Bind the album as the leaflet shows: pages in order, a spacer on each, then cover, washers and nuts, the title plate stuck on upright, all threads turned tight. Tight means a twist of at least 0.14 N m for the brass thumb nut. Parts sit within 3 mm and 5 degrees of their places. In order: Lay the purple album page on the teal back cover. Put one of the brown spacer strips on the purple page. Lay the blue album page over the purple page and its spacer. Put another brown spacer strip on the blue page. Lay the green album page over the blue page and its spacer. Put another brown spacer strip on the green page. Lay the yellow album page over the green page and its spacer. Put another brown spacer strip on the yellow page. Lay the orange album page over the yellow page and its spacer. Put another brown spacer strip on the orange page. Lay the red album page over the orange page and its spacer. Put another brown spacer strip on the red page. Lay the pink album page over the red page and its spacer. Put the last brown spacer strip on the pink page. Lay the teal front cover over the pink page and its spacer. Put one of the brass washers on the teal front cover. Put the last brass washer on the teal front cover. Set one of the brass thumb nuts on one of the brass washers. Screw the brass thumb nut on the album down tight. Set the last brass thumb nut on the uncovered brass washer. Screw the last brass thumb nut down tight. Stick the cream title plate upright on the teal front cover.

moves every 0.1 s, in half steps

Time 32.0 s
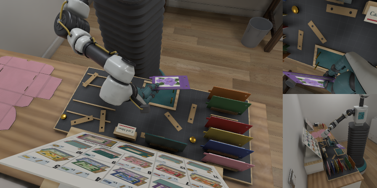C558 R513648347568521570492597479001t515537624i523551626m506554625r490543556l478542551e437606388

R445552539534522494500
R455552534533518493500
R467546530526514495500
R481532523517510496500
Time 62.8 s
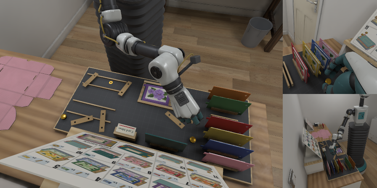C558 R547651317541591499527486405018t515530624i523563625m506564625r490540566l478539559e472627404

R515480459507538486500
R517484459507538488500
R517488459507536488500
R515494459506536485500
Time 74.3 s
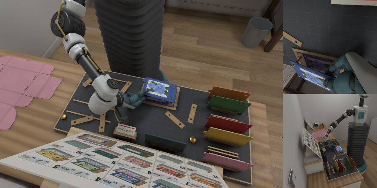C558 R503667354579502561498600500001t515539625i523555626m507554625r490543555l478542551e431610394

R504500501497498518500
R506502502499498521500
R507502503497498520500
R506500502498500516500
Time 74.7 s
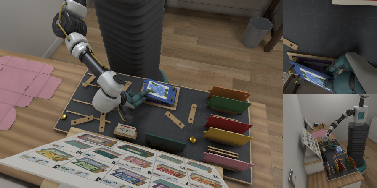C558 R504668354578513562485599498001t515539625i523555626m507554625r490543555l478542551e432610394

hold
R502496501t500510497i500496498m499495497
hold
hold
hold
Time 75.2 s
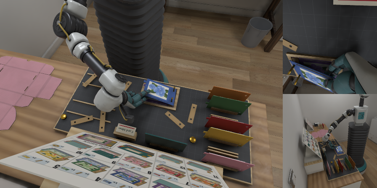C558 R504668354577515562483599498001t515539625i524556625m506554625r490543555l478542551e433611394

R501498503495500507500t500505498i500498499m500497499
R500498504489500513500t500499500i499500500m500499500
R502500505483500522500t500498500i500502500m500502500
R502502507479500526500t500496500i500504500m500504500
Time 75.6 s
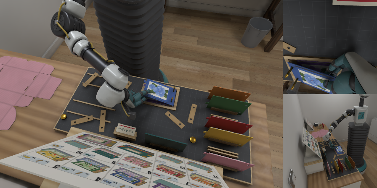C558 R504669354576524561475597492004t515537625i523557625m507555625r490543555l478542551e431610395

R499504508477500528500t500493500i500506500m500507500r500499502l500499501
R492504510477500528500t500495499r500496503l501497503
R484504509481500523500m500503500r500499505l501498505
R477504511487500519500t500500499i500499500r500499504
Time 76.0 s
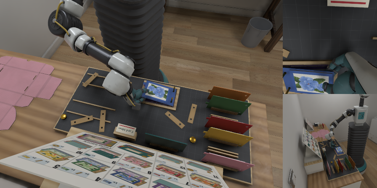C558 R502671355569546556459589479015t515532624i523562625m507562625r490540559l479539554e428610397

R472500513491500512500t500501500r500500506l500500502
R468494511493500508500l500500502
R467480507494500504500m500499500r500500504
R469468503497500503500l500500502
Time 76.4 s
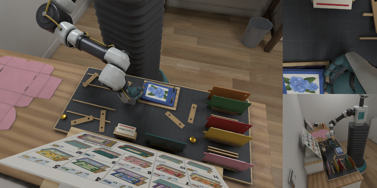C558 R495670357566553553453584474013t515533624i524561625m507561625r490540565l478539557e420604396

R476462502
R483464500l501500502
R492476499
hold
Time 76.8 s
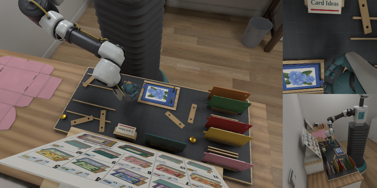C558 R492664356566554553453584474013t515533624i523561625m507561625r490540566l479539559e415589391

hold
hold
R509496499496494499500t500497500i500503500m500503500
R514494497491486496500
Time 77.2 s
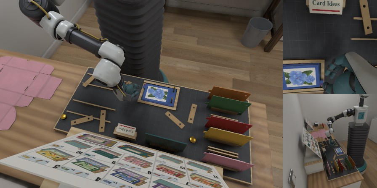C558 R493664356566554553453584473014t515532624i523562625m507562625r490540566l479539559e416590391

R524492494483478494500t500497500
R529492492479472492500
R534492489475468493500
R537492488475468493500
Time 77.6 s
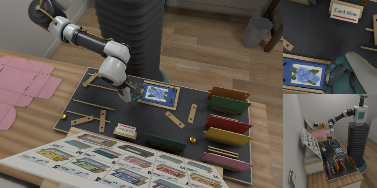C558 R498664354557559557465580452019t515530624i524564625m507564625r490540566l479539559e418597393

R537492488475468493500
R538492489477466493500
R539492487477466493500
R541494488477466493500
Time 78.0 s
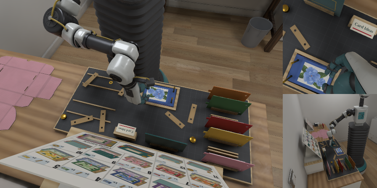C558 R505663351547566559481573434019t515529624i524564625m507564625r490540566l479539559e425607396

R542494486479466494500
R542494486478466496500
R544492485478466496500
R544494485478466496500
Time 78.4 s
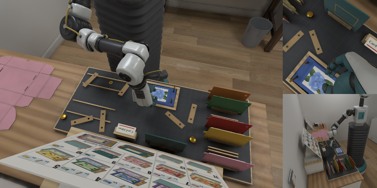C558 R512662348535573559500563422019t515529624i524564625m507564625r490540566l479539559e436616398

R545494483478466496500
R545494483478466496500
R545492483478466496500
R548492481477464498500
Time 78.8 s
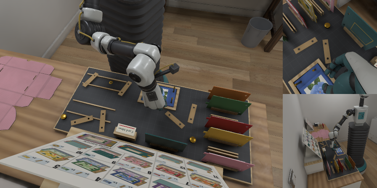C558 R520662344524580555521551416019t515529624i524564625m507564625r490540566l479539559e448622399

R548492481475464497500
R548494481475466497500
R545494483475466497500
R545496483475466497500
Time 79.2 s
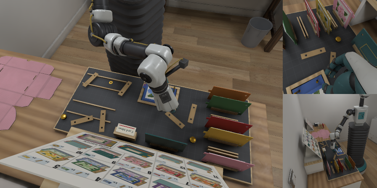C558 R529662339513588546542537417019t515529624i524564625m507564625r490540566l479539559e460624400

R544498485475466497500
R544500486475466497500
R543502488475466497500
R544504491475468497500
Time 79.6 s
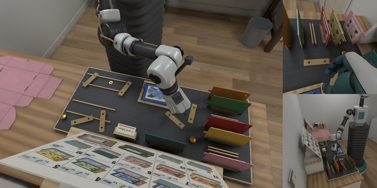C558 R537663336505594533561523424019t515529624i524564625m507564625r490540566l479539559e470625401

R543508493475468497500
R543512495475468497500
R541514494474466497500
R541516498474466497500
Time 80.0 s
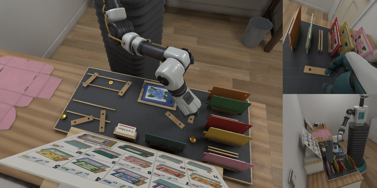C558 R545666333501598518577511437019t515529624i524564625m507564625r490540566l479539559e477625403

R539516498474468497500
R538516501475470497500
R532514501480476497500
R525510503484480498500
